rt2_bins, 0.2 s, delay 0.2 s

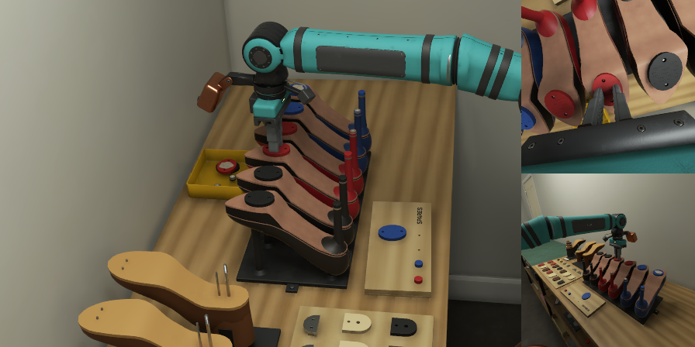R 777 -2 211, 0 0 -100, -2 100 0, 16. Base. Camera 216 1468 1174, 32 -77 -55, -94 -33 -8

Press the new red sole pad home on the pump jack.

0 128 128 132 128 128 128 217 128 128 128
